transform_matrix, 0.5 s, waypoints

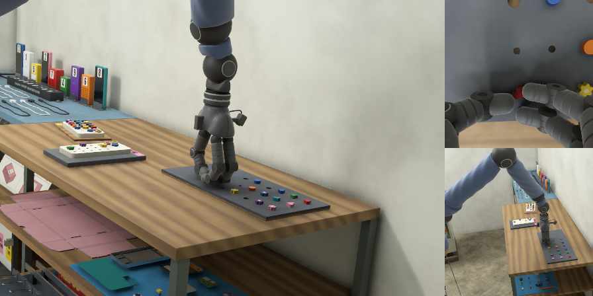R 437 -779 17, 0 1 -100, -93 -36 -1, 4, tips 0 -16 159, 15 13 161, -15 7 159. Base. Camera -1001 -502 429, 95 -20 -22, -18 -98 9
matrix: 0.364 -0.931 0.005 0.437 -0.931 -0.364 0.005 -0.779 -0.003 -0.006 -1.000 0.017; gripper: 0.004; thumb: 0.000 -0.016 0.159; index: 0.015 0.013 0.161; middle: -0.015 0.007 0.159
base: 0.000 0.000 0.000

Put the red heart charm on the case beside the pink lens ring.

matrix: 0.364 -0.931 0.004 0.446 -0.931 -0.364 0.005 -0.768 -0.003 -0.006 -1.000 0.054; gripper: 0.001; thumb: 0.000 -0.014 0.157; index: 0.015 0.010 0.159
